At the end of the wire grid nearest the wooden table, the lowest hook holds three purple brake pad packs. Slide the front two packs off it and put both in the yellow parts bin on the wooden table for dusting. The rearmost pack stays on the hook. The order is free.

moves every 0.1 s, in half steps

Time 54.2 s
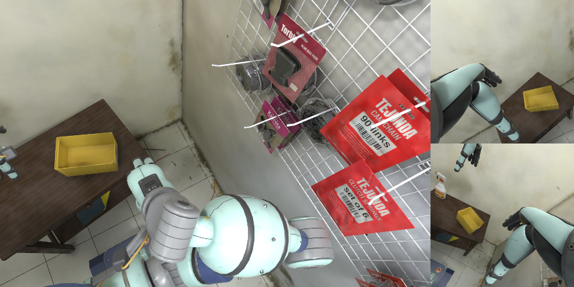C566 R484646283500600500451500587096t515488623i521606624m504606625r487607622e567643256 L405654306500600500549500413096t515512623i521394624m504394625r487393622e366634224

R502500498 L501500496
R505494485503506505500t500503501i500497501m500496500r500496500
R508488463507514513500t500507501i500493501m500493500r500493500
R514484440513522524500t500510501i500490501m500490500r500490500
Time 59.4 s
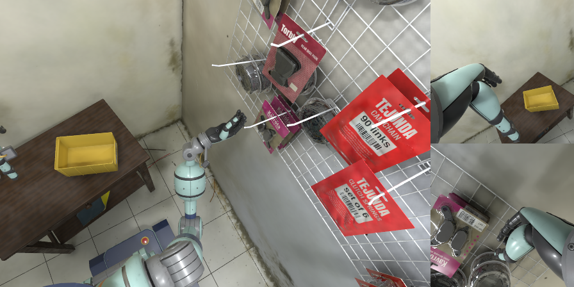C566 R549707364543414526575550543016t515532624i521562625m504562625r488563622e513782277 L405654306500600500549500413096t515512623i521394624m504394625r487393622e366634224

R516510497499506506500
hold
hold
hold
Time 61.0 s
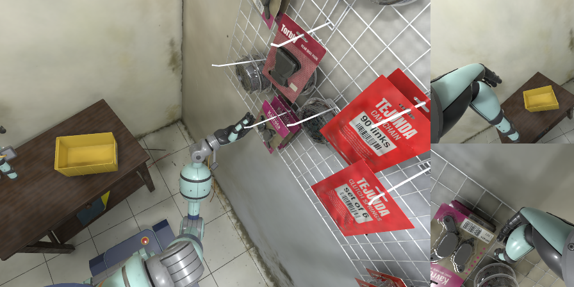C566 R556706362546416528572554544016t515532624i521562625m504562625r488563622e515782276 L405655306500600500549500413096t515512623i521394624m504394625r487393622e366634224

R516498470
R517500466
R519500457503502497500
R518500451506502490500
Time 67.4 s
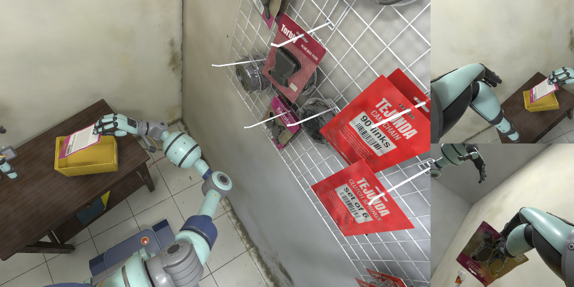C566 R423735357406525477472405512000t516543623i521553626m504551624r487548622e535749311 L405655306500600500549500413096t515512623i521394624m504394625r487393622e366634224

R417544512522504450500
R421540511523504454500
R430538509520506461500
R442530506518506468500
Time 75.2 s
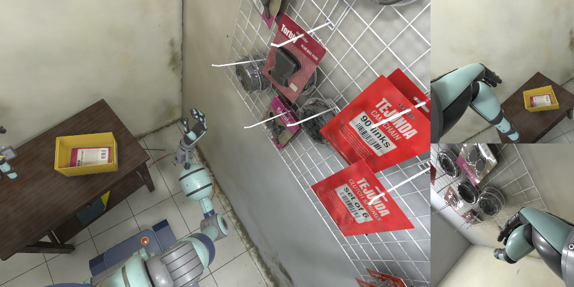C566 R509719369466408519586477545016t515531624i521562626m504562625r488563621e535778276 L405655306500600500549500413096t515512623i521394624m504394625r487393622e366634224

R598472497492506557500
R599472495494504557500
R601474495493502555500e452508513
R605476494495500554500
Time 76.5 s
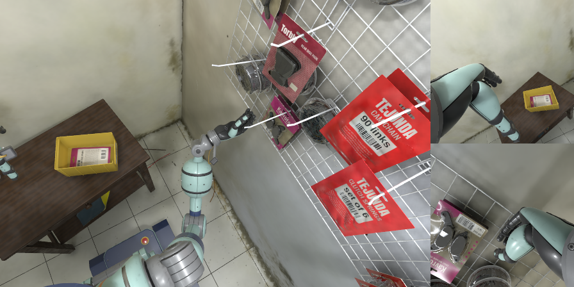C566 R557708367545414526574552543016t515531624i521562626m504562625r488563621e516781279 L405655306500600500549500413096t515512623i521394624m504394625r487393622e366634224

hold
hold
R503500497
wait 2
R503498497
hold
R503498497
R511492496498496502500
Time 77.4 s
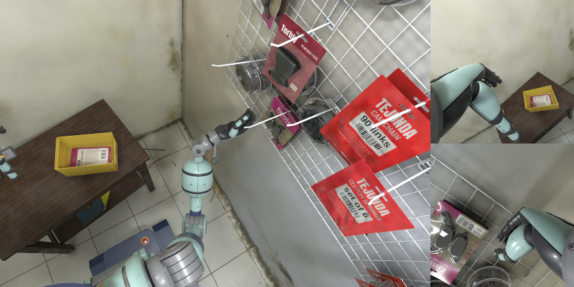C566 R557708367544414526574551543016t515531624i521562626m504562625r488563621e517781279 L405655306500600500549500413096t515512623i521394624m504394625r487393622e366634224

R521488493499492504500e514496507
R525488491499492504500e516496507
R524492487497496505500e506496507
R522496481
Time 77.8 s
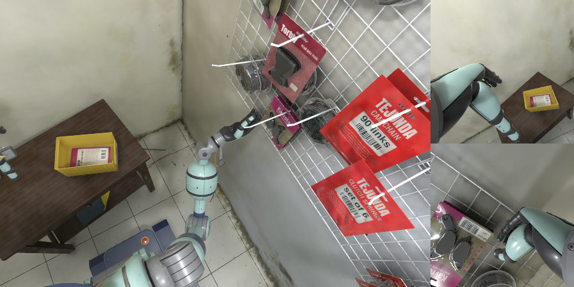C566 R562706366546416529571554545016t515531624i521562626m504562625r488563621e520781278 L405655306500600500549500413096t515512623i521394624m504394625r487393622e366634224

R519496475
R516500470
R517498466
R518500459503502495500
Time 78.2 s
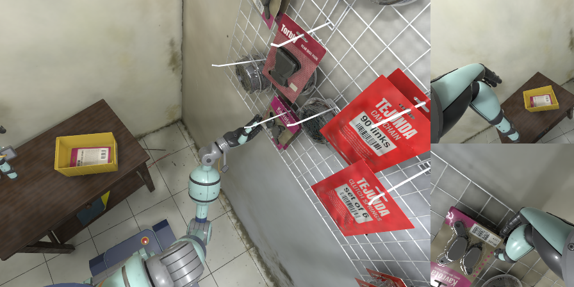C566 R565706360546416530571554545016t515531624i521562626m504562625r488563621e522782273 L405655306500600500549500413096t515512623i521394624m504394625r487393622e366634224

R520500453508504488500
R520500451511504483500
R522498452512504481500
R518496461514504479500
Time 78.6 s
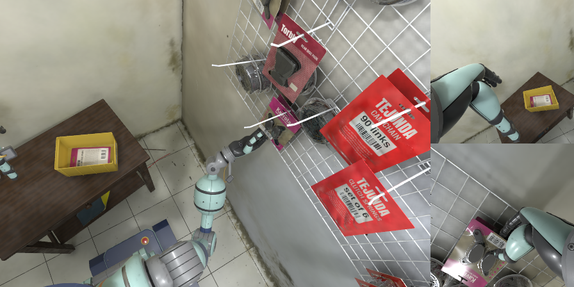C566 R569706350536409522578542547016t515531624i521562626m504562625r488563621e526784264 L405655306500600500549500413096t515512623i521394624m504394625r487393622e366634224

R514494470514502479500
R510494481512502479500
R506494489511502483500
R503496495506502490500
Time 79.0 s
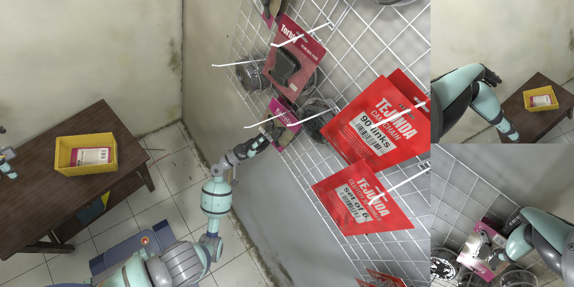C566 R570705347523404514583527548016t515531624i521562626m504562625r488563621e532783259 L405655306500600500549500413096t515512623i521394624m504394625r487393622e366634224

hold
R502498498
R502498498500500500500
hold
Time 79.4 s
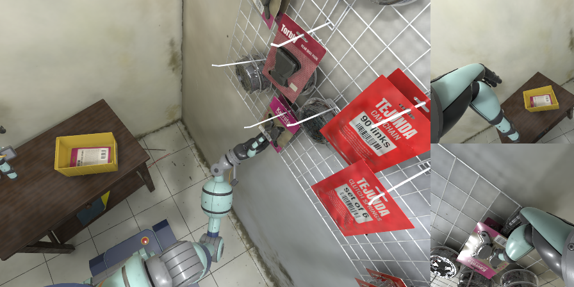C566 R570704347522403513584526548016t515531624i521562626m504562625r488563621e533783259 L405655306500600500549500413096t515512623i521394624m504394625r487393622e366634224

R503500497
hold
hold
Rt500502500i500496500m500497500r500497500
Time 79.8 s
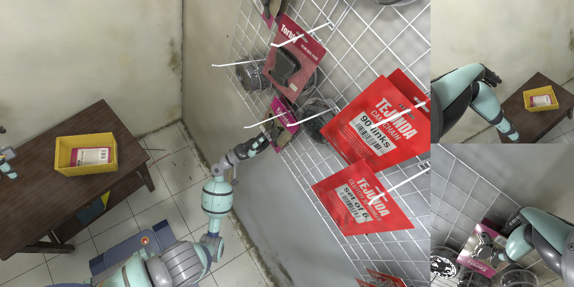C566 R570705347522403513584526548016t515531624i521562626m504562625r488563621e533783259 L405655306500600500549500413096t515512623i521394624m504394625r487393622e366634224

Rt500504500i500494500m500495500r500495500
Rt500504500i500494500m500495500r500495500
Rt500504500i500494500m500495500r500495500
Rt499504500i500494500m500495500r500495500
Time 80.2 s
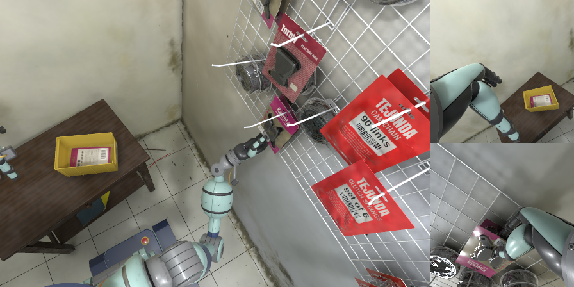C566 R570705347522403513584526548004t516536624i521555626m504556625r487556622e533783259 L405655306500600500549500413096t515512623i521394624m504394625r487393622e366634224

Rt499504500i500495499m500495500r500495500
Rt500504500m500496500r500496500
Rt501504499i500496499m500499500r500496500
Rt502520492i499487495m501495497r500494500
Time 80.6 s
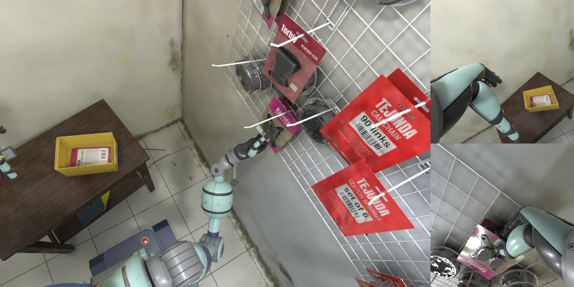C566 R570705347522403513584526548000t515539625i521552626m504552626r487551622e533783259 L405655306500600500549500413096t515512623i521394624m504394625r487393622e366634224

Rt505534481i498477489m501491494
R499498494502500500500t506540475i497473485m501489493r501493496
R490498492503500495500r502492496
R479498490504500491500i497472484m501489494
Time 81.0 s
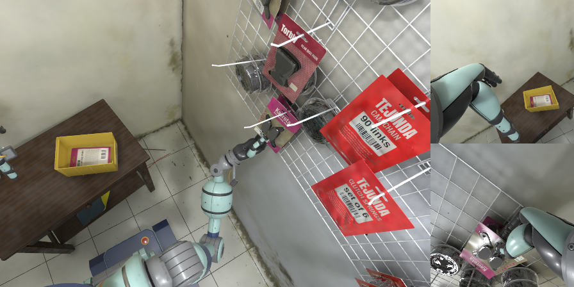C566 R568704346520403512584524549000t516541623i521552626m503550624r487547621e533783258 L405655306500600500549500413096t515512623i521394624m504394625r487393622e366634224

R470498484508500488500t505538477i497471484m502490495r501495498
R465498479509500486500
R462496477509500484500
R462496477507500486500e511496502
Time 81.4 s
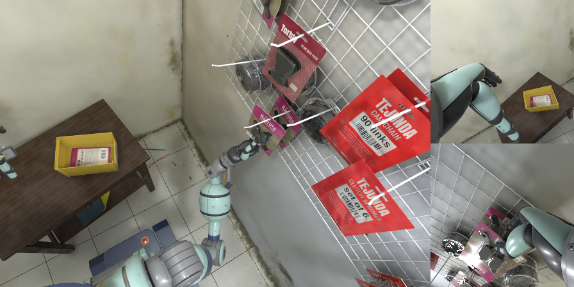C566 R560704342510401507586512550000t517541624i521552626m507550624r487546621e535783255 L405655306500600500549500413096t515512623i521394624m504394625r487393622e366634224

R462496477506500490500
R462496477
R460496478
R462496477t503538476r502495498
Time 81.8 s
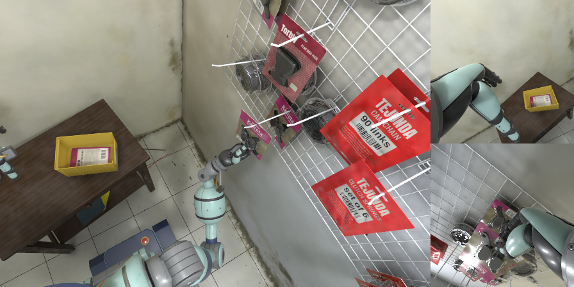C566 R552704338508400505586509550000t517541624i521552626m507549624r487546621e534784252 L405655306500600500549500413096t515512623i521394624m504394625r487393622e366634224

R467496479
R467494480
R470490482
R470484482
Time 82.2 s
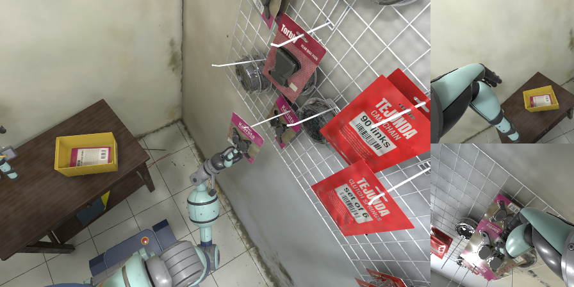C566 R546703335508400505586509550000t517541623i521552626m507549624r489546621e530785250 L405655306500600500549500413096t515512623i521394624m504394625r487393622e366634224

R470482482
R469482480e485502517
R464486477e501498514
R462490474e506496511
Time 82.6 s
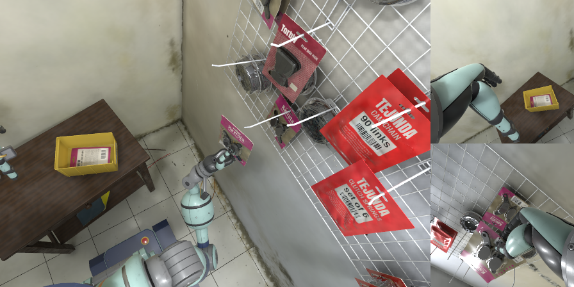C566 R538699331508400505586509550000t517541623i521552626m507549624r489545621e528786250 L405655306500600500549500413096t515512623i521394624m504394625r487393622e366634224

R464496473e494500510
R471496478e484504512
R485498489e485504516
Re492502520
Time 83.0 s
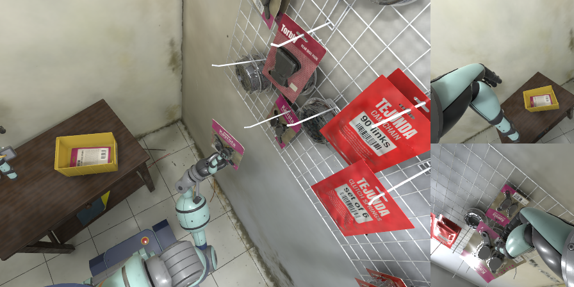C566 R532699328507400505586509550000t517541623i521552626m507549624r489545621e527786248 L405655306500600500549500413096t515512623i521394624m504394625r487393622e366634224

R502498498
hold
R494498499501502496500
R473502508503502487500
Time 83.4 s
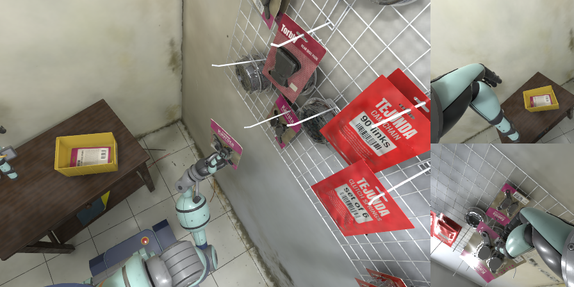C566 R530699328505400504587506549000t517541623i521552626m507549624r489545621e527786249 L405654306500600500549500413096t515512623i521394624m504394625r487393622e366634224

R448504517506502478500t502538477i496470484
R427508524508504470500
R412510529510504461500
R400514532511502455500
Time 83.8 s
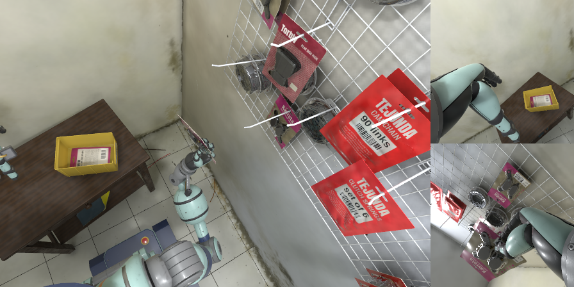C566 R516701333486401499587487547000t517541624i522552626m507549624r489545621e531784256 L405655306500600500549500413096t515512623i521394624m504394625r487393622e366634224

R393516533512500450500
R393518533511498448500
R395520533511498446500
R397524533511498446500
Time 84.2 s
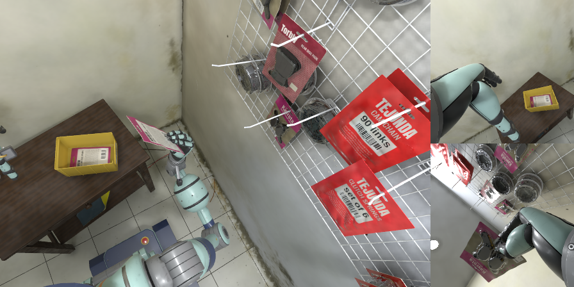C566 R492705340452413491576453545000t517541624i522552626m507549624r489545621e537779268 L405655306500600500549500413096t515512623i521394624m504394625r487393622e366634224

R398524530513498446500
R400524530513498448500
R402524527513498448500
R404526527513498448500
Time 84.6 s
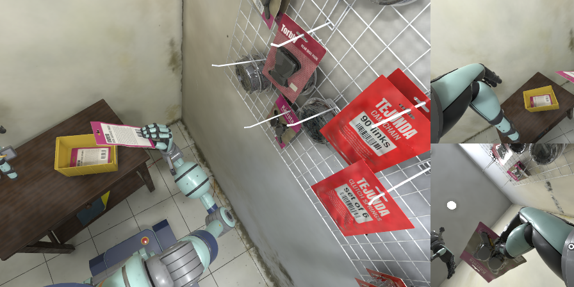C566 R467713347421442482549422539000t517541624i522552626m507549624r489545621e541772282 L405655306500600500549500413096t515512623i521394624m504394625r487393622e366634224

R405528525515498448500
R409530524516498450500
R411530523518500449500
R413532523518500449500
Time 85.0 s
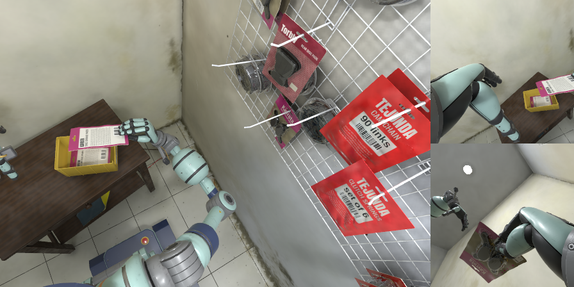C566 R449720351407471476521407531000t517541624i522552626m507549624r489545621e541763296 L405655306500600500549500413096t515512623i521394624m504394625r487393622e366634224

R416534520518500449500
R418536518518502449500
R418538518520504449500
R420538517520504451500
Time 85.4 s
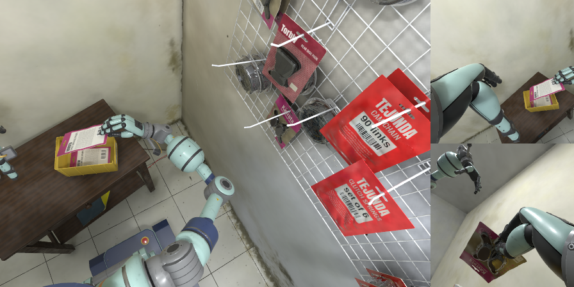C566 R429732357404515476481403516000t517541624i522552626m507549624r489545621e538753307 L405655306499600500549500413096t515512623i521394624m504394625r487393622e366634224

R419540515520502451500
R419542513520504453500
R421542511521504455500t501538477m498490495r501495497
R428540509522504458500
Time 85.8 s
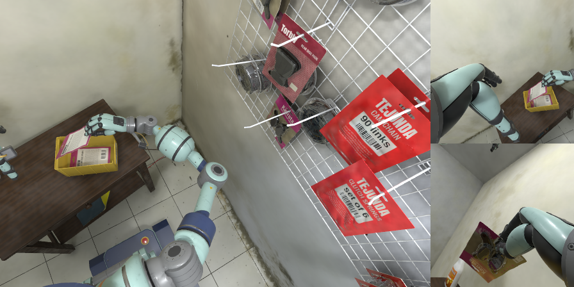C566 R412743360414548482450413503000t517541624i522551626m508549624r489545621e530743317 L405655306500600500549500413096t515512623i521394624m504394625r487393622e366634224

R442532506519504465500m497489494
R454524504514504472500
R469514500510504481500i496471484m498492495r500497498
R485504499m500497499
